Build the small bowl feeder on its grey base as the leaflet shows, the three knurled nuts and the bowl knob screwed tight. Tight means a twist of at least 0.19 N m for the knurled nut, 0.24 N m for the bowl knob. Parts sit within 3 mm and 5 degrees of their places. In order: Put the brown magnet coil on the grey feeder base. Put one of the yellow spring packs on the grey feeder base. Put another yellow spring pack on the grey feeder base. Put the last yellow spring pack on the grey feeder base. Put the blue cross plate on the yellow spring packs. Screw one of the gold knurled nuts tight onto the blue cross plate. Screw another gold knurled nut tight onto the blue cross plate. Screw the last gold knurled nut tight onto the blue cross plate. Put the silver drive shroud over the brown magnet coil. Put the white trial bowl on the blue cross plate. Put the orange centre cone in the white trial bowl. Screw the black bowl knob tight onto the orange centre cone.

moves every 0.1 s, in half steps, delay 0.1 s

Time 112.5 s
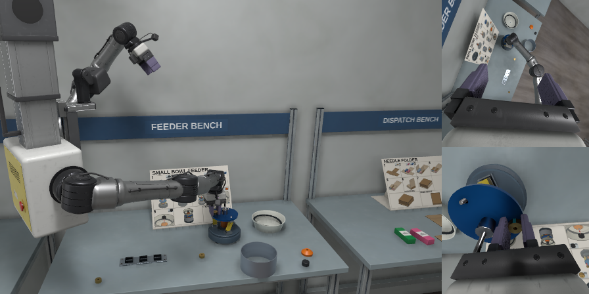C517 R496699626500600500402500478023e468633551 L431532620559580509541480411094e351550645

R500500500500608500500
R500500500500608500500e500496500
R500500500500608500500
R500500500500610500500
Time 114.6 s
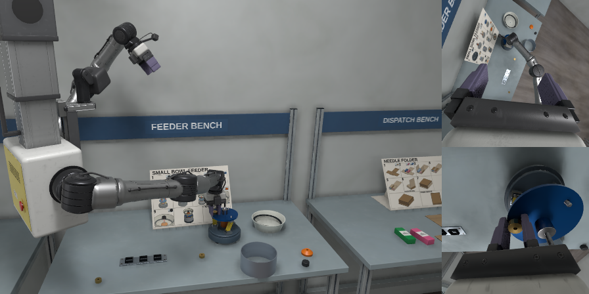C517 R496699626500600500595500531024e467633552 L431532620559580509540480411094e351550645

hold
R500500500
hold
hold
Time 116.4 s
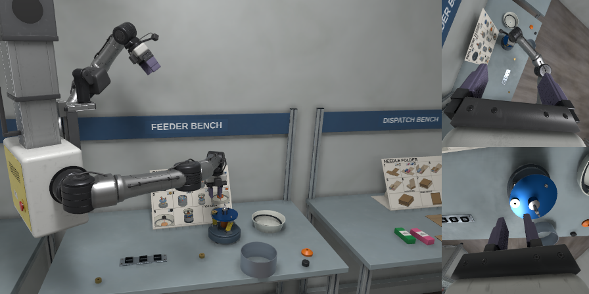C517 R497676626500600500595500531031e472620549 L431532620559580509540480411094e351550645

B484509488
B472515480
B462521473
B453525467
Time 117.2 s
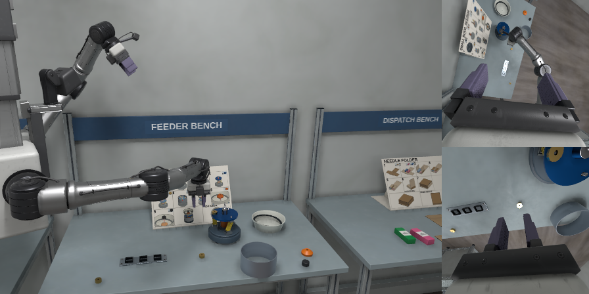C517 R476676598500600500598500517031e441620525 L411532602559580500528480406094e335550637

B451518467
B459514473
B470509480
B482505488
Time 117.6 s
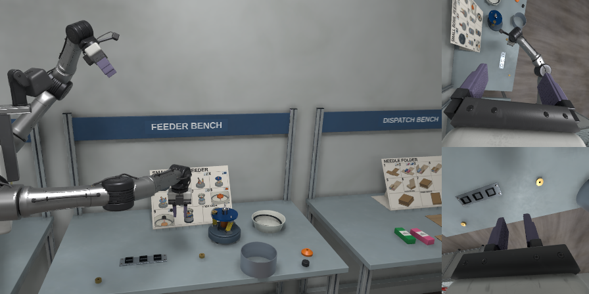C517 R459677577500600500600500507031e417620508 L395532588559580494518480404094e323550631

hold
hold
hold
hold
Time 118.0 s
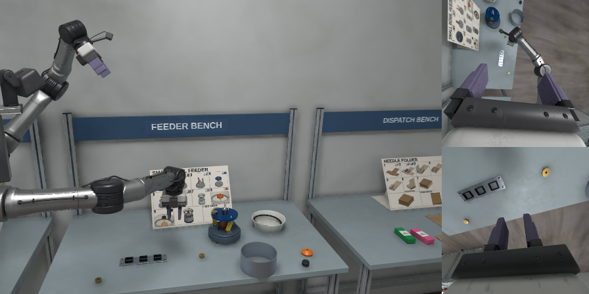C517 R456676573500600500600500505031e412620505 L392532585559580493516480403094e320550629

hold
hold
hold
R500500500500488500500
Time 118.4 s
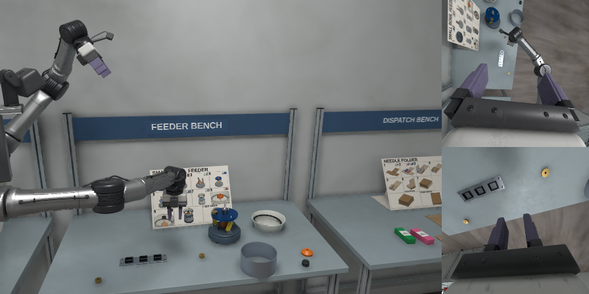C517 R456676573500600500600500505031e412620505 L392532585559580493516480403094e320550629

R500500500500472500513
R500500500500452500500
R500500500500430500500
R499500499500412500500
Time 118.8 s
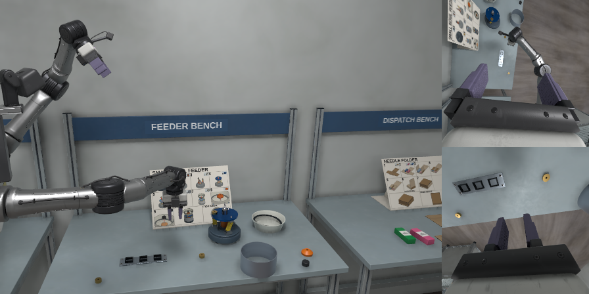C517 R456676573500600500597500526031e412621505 L392532585559580493516480403094e320550629

R496504496500400500500e502498491
R486510492500394500500
R470518486501394501500
R450530478501394501500e513508447
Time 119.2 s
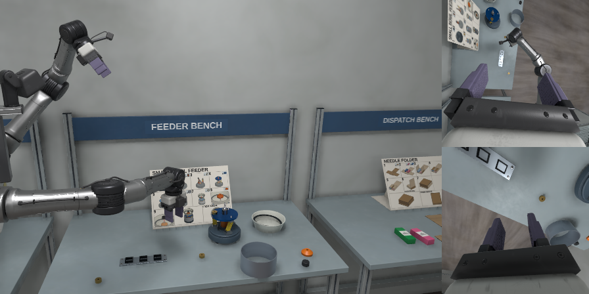C517 R454677572500600500555500583044e412621503 L392532585559580493516480403094e320550629

R435540470500394500500e513510441
R424546465500394500500e510516436
R418552462500394500500e507520439
R418552462499394501500e505518450
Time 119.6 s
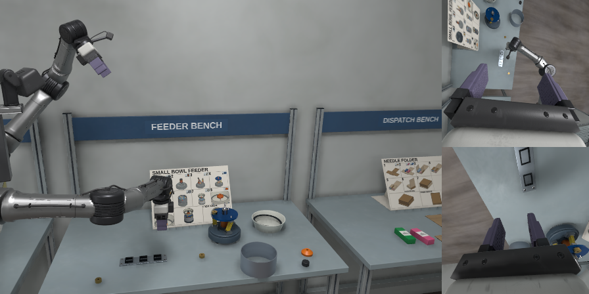C517 R441685566500600500479500598044e415624490 L392532585559580493516480403094e320550629

R418550462499394501500e503518456
R418550462500394503500e501516460
R418550462501394501500
R418550462500394500500
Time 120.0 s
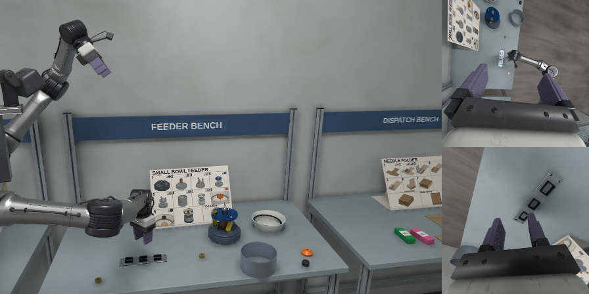C517 R423696558500600500415500553044e416627480 L392532585559580493516480403094e320550629

R418550462499394501500
R418552462499394501500e498512482
R418550462500394500500e498508487
R419548464500396500500e497514494
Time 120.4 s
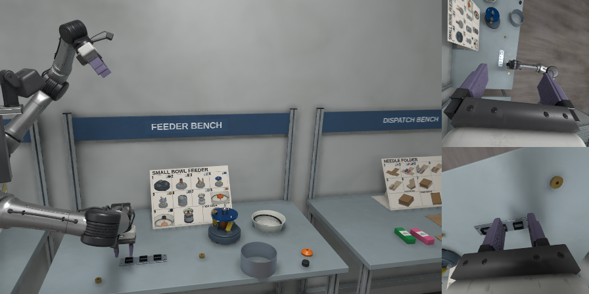C517 R405707550500600500403500475044e415631474 L392532585559580493516480403094e320550629

R424548465499400501500e497516500
R434540469499414501500e499510504
R447532475501432501500e499506507
R464522483501454501500e499504507
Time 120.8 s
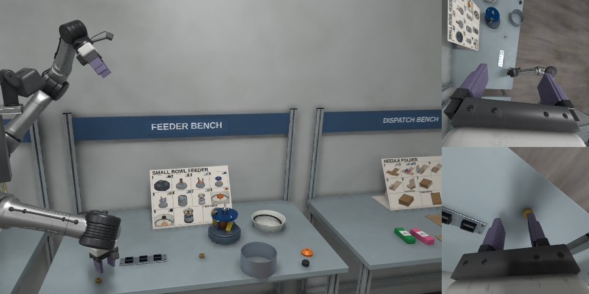C517 R389717542500600499445500417044e415634474 L392532585559580493516480403094e320550629

R478512491500472500500e499506504
R491504498500488500500
hold
hold
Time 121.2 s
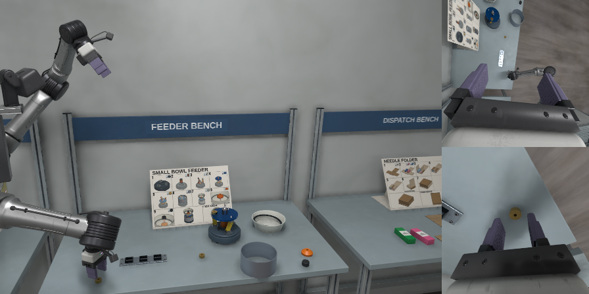C517 R383721540500600500467500406044e415635475 L392532585559580493516480403094e320550629

R500500500
R500502500
R500508500
R500516500
R500530500
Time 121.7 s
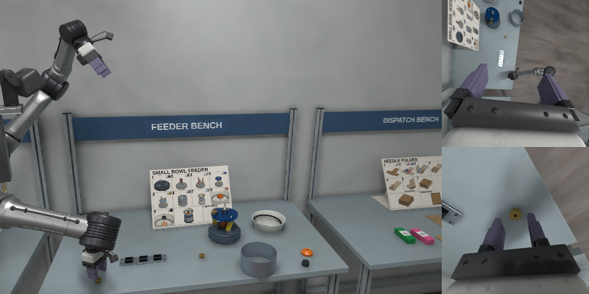C517 R383721540500600500466500406044e414636475 L392532585559580493516480403094e320550629

R500538500
R500532500
R500520500500498500460
R501510499500500500460
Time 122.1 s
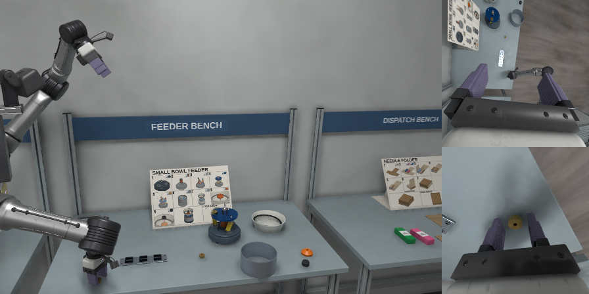C517 R383728540500600500466500406044e413640476 L392532585559580493516480403094e320550629

R501504499500500500460
R500502500
R500500500500500500460
R500500500500500500467
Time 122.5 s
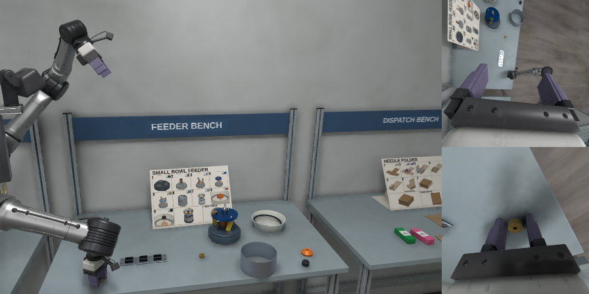C517 R384730540500600500467500406033e413641476 L392532585559580493516480403094e320550629

hold
hold
hold
hold
R500490500
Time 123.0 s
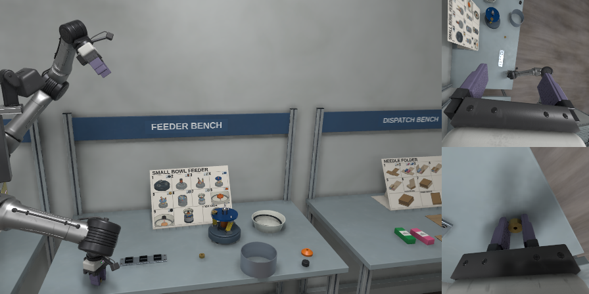C517 R384730539500600500467500406024e413641476 L392532585559580493516480403094e320550629

R500476500
R500454500
R500438500
R501440501
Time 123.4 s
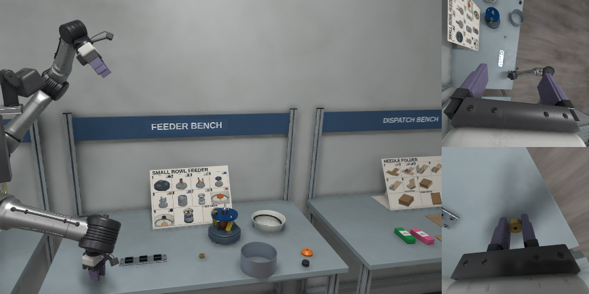C517 R383722539500600500467500406024e414638475 L392532585559580493516480403094e320550629

R501456501
R500478500
hold
hold
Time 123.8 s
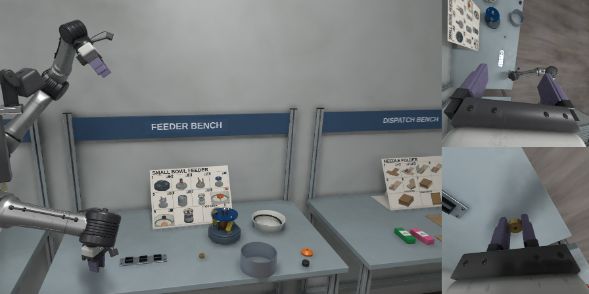C517 R384715540500600500467500406024e415632474 L392532585559580493516480403094e320550629

R500500500 B501500500
B505499501
B512497504
B520494507
R504498501 B529492509
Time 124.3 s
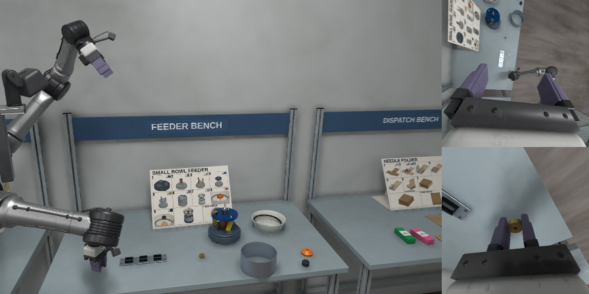C517 R386715541500600500468500405024e418632475 L394532586559580493517480403094e322550630

R503498500 B537490511
B544488514
B549486516
B554483518
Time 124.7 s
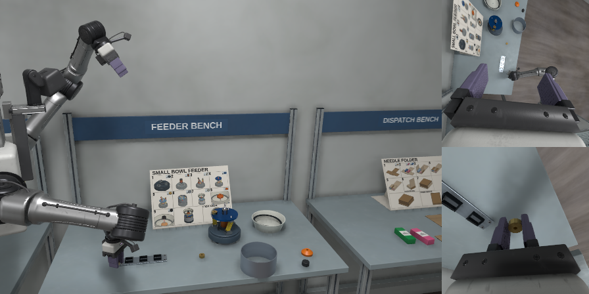C517 R403715548500600500471500404024e435632482 L409532593559580496520480404094e334550634

B559481519
B563479520
B564478521
B565476521
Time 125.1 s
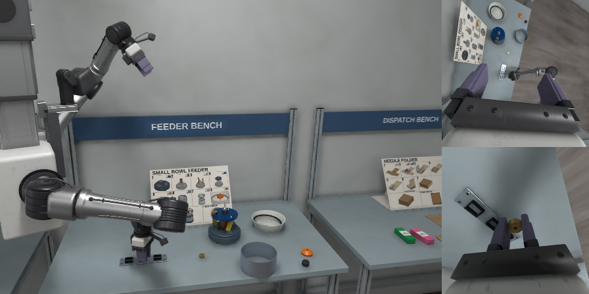C517 R429714558500600500477500403024e463632494 L432532604560580499526480406094e354550640

B565475521
B564474521
B562474521
B559474520
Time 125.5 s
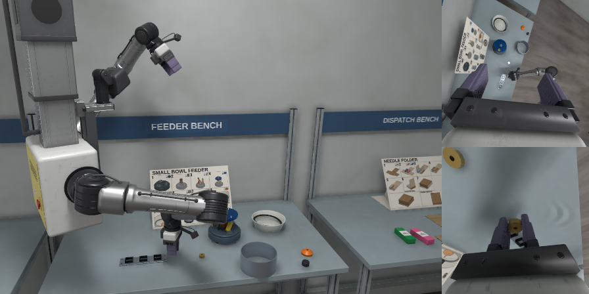C517 R457714570500600500483500401024e495632508 L457532615559580503532480407094e377550647

B554475518
B549477517
B543479515
B536481513
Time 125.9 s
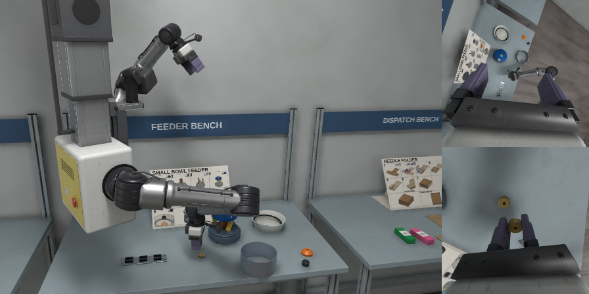C517 R480714580500600500489500401024e523632521 L478532625559580506537480409094e396550652

B529484510
B523488508
B515492505
B507496502
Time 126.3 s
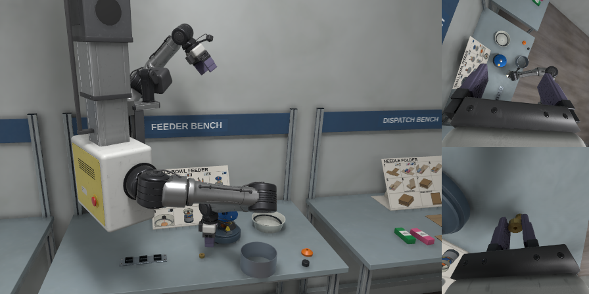C517 R492714585500600500492500400024e538632528 L489532630559580508539480410094e408550655

hold
hold
hold
hold
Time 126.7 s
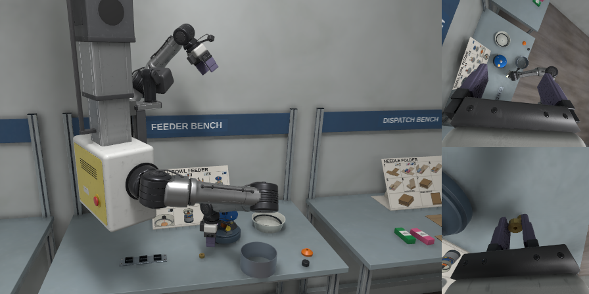C517 R493715585500600500492500400024e540632529 L489532630559580508540480410094e409550656

hold
hold
R505490507500490500500
R511480515500478500500
R520464529500462500500
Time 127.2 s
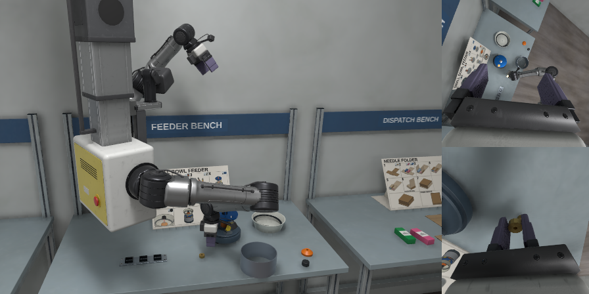C517 R493714585500600500495500400024e540631529 L490532630559580508540480410094e409550656

R528448540500446500500
R539436552500428500500
R542432561500416500500
R542438563500412500500
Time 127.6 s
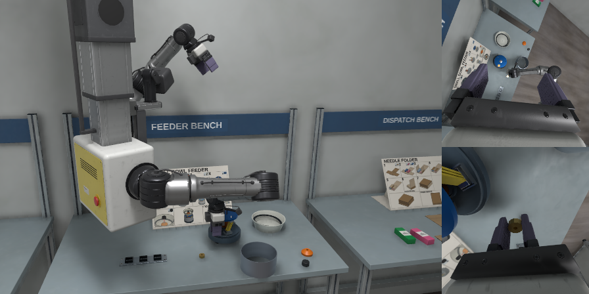C517 R499704593500600500533500406024e541621533 L490532630559580508540480410094e409550656

R544450562500412500500
R544466562501412501500e490472529
R543478559501414501500
R536488552501424499500
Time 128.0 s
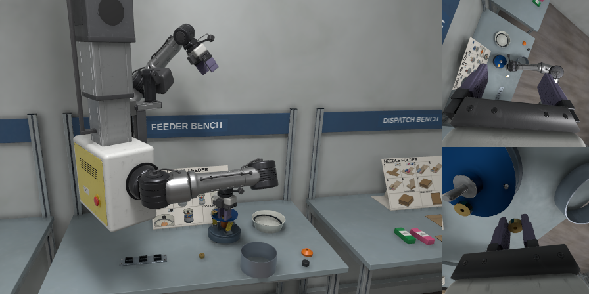C517 R509693607499600500584500446024e539613539 L490532630559580508540480410094e409550655

R529494543501438499500
R520498529501456499500
R513500518500474500500
R506500508500486500500
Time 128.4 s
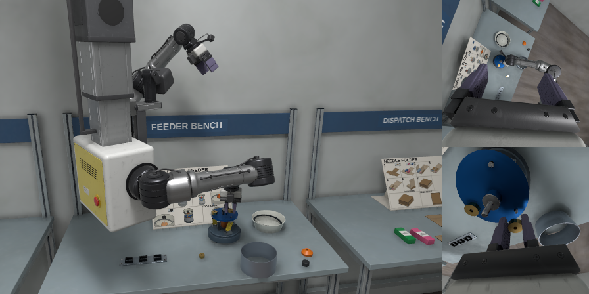C517 R515691616500600500599500490024e537614544 L490532630559580508540480410094e409550655

hold
hold
hold
R500506500
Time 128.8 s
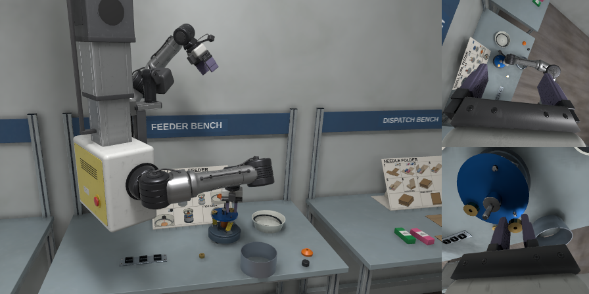C517 R516691617500600500600500496024e537614545 L490532630559580508540480410094e409550655

R500514500
R500522500
R500524500
R500522500
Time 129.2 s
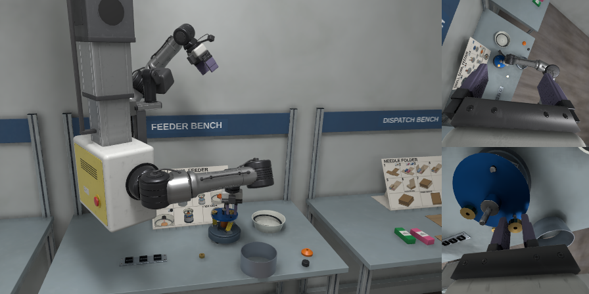C517 R516694617500600500600500496024e536616545 L490532630559580508540480410094e409550655

R500518500e497502506
R500512500e497498506
R500506500e500504500
Re500504500
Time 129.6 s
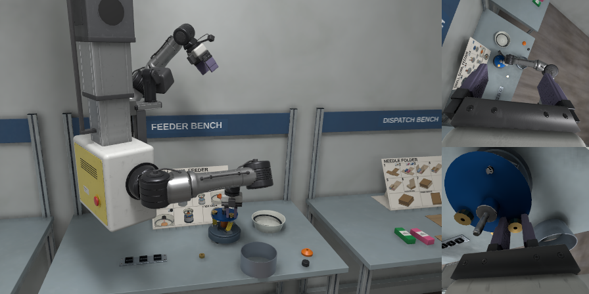C517 R516698617500600500600500496024e536617546 L490532630559580508540480410094e409550656

hold
hold
hold
R500502500500546500500
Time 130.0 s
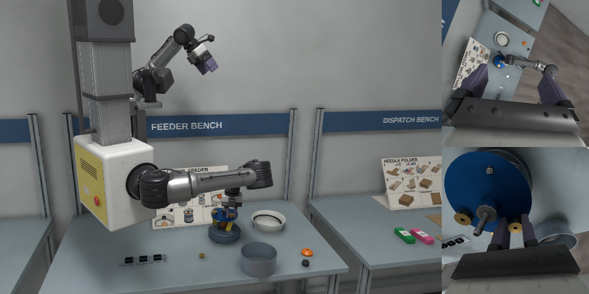C517 R516698617500600500600500496024e536617546 L490532630559580508540480410094e409550656

R500502500500592500500
R500502500500610500500e500498500
R501502499500612500500
R501502499500612500500
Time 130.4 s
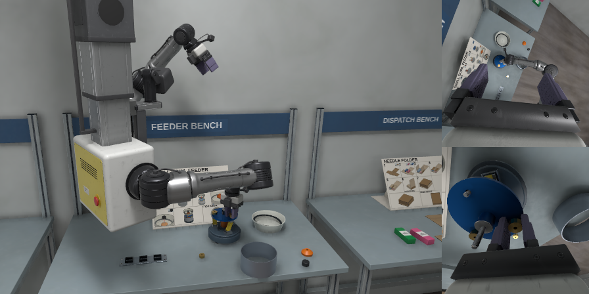C517 R516698617500600500577500437024e536618546 L490532630559580508540480410094e409550656

R501502499500612500500e500498500
R501502499500612500500
R500502500499610499500
R500502500499610499500e500502500
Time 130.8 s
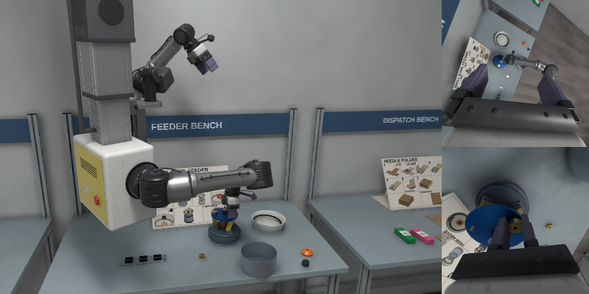C517 R516698617500600500505500400024e536617546 L490532630559580508540480410094e409550656

R501502499500610500500
R501502499500610500500e500498500
R500502500500612500500
R500502500500612500500
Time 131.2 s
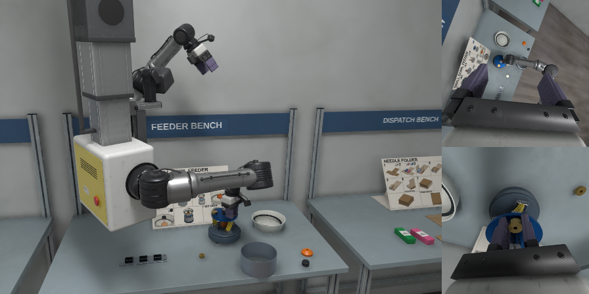C517 R516698617500600500430500429024e536618546 L490532630559580508540480410094e409550656

R500502500500610500500e500498500
R500502500500610500500
R500502500500610500500
R499502499500610500500e500500500
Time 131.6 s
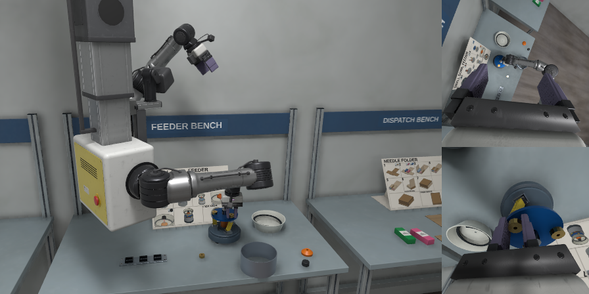C517 R516698617500600500400500504024e536618546 L490532630559580508540480410094e409550656

R500502500500612500500
R500502500500612500500
R500502500500610500500e500500500
R500502500500610500500
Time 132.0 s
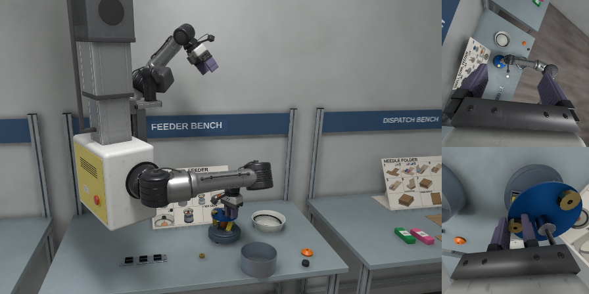C517 R516698617500600500436500577024e536618545 L490532630559580508540480410094e409550656

R500502500500610500500
R500502500500612500500e499500504
R500502500500610500500
R500502500500610500500
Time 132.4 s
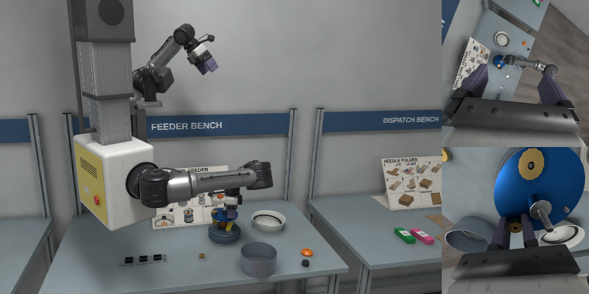C517 R516698617500600500513500599024e536618546 L490532630559580508540480410094e409550656

R500502500500604500515e500500500
R500502500500570500507
R500502500500532500500
R500502500500510500500
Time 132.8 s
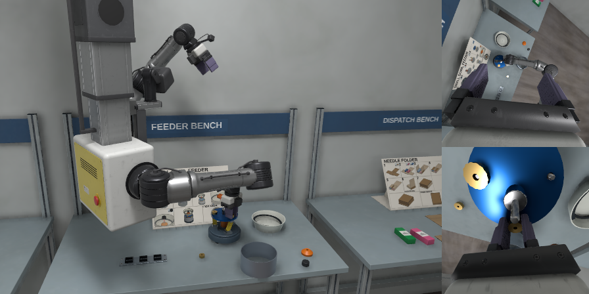C517 R516698617500600500569500573024e536618546 L490532630559580508540480410094e409550656

R500502500500494500500
R500500500500452500500
R500500500500412500500
R500500500500392500500e500496500
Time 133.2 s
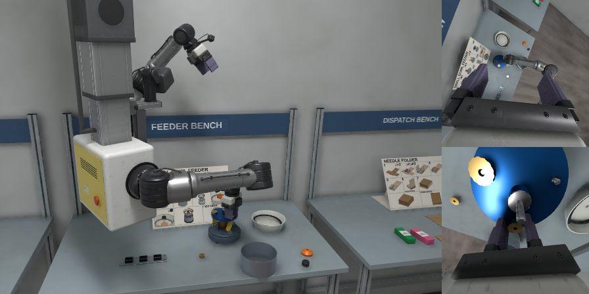C517 R516698617500600500551500586031e536618546 L490532630559580508540480410094e409550656

R500500500500388500500
R500498500500388500500
R499500499501388501500e501498499
R499500499501388501500
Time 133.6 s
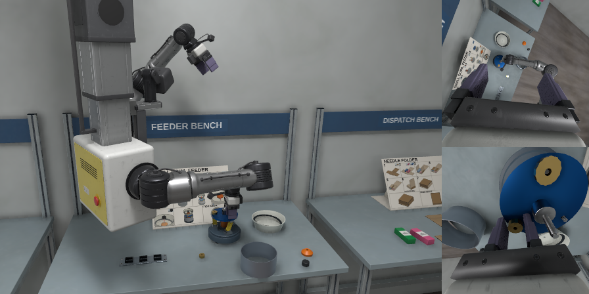C517 R516698617500600500471500596031e536619546 L490532630559580508540480410094e409550656

R500498500500390500500e499494501
R501498501500390500500
R501500501500388500500
R500504497500388500500e500502500
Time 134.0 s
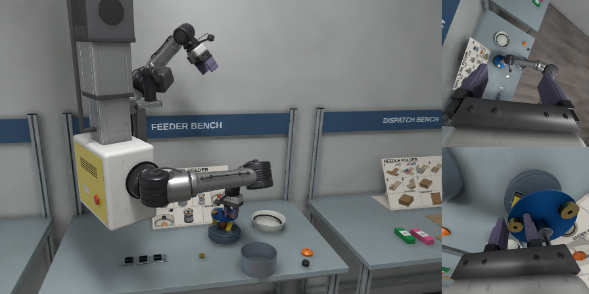C517 R516698617500600500410500543031e536617546 L490532630559580508540480410094e409549656

R501500499500388500500
R501498501500388500500
R500500500500390500500e500496500
R500500500500390500500
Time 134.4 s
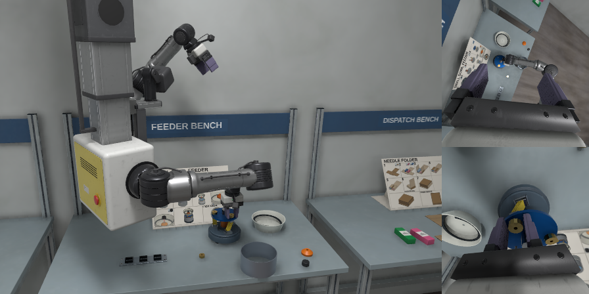C517 R516698617500600500408500461031e536618546 L490532630559580508540480410094e409549656

R501500501501388501500
R500500500501388501500e501500499
R500500500501388499500
R499498501501388499500e500498500
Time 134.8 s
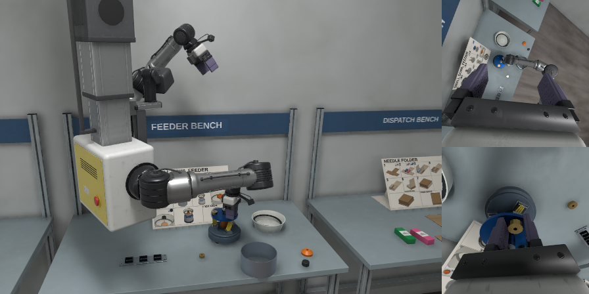C517 R516698617500600500467500406031e536618546 L490532630559580508540480410094e409550656

R500498503500388500500
R501500501500390500500e500498500
R500500500500390500500
R499500499500388500500e500496500
